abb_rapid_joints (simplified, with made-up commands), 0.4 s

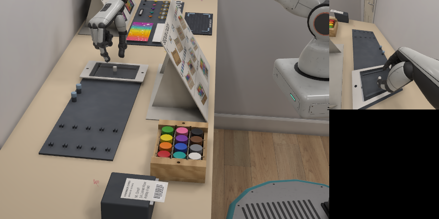R joints 35 63 46 17 92 -106, 723 -255 79, -14 26 -95, 80 59 4, 24, tips 21 35 176, 22 99 179, 9 62 105, -14 57 94, -30 56 84. Torso joints 524. Base. Camera 801 1549 859, -13 -86 -49, -99 13 2
MoveAbsJ [34.6,63.4,46.0,16.7,91.8,-105.8], v10, fine, tool0;
g_MoveTo 23.9;
Set_thumb [21.1,35.5,176.5];
Set_index [21.6,99.3,178.5];
Set_middle [9.1,62.1,105.4];
Set_ring [-14.1,56.9,93.5];
Set_little [-30.3,55.7,84.2];
Set_torso [523.5];
Set_base [0.0,0.0,0.0];

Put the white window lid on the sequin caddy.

MoveAbsJ [34.5,63.1,46.9,17.1,90.8,-105.8], v10, fine, tool0;
g_MoveTo 24.1;
Set_thumb [21.0,35.3,177.1];
Set_index [21.4,99.5,178.5];
Set_middle [9.0,62.0,105.4];
Set_ring [-14.2,56.9,93.5];
Set_little [-29.9,55.8,84.3];
Set_base [0.0,-0.2,0.0];
